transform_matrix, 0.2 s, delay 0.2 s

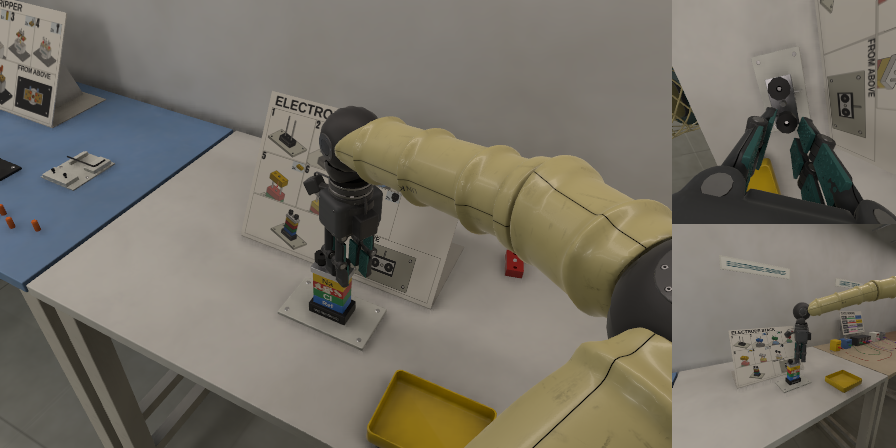R 733 -34 142, 0 0 -100, 91 -42 0, 30. Base. Camera 200 -351 744, 65 41 -64, 54 -84 1
matrix: 0.417 0.909 0.000 0.733 0.909 -0.417 0.001 -0.034 0.001 0.000 -1.000 0.142; gripper: 0.030
base: 0.000 0.000 0.000

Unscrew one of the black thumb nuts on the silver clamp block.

matrix: 0.773 0.634 0.001 0.728 0.634 -0.773 0.002 -0.030 0.002 -0.001 -1.000 0.143; gripper: 0.002
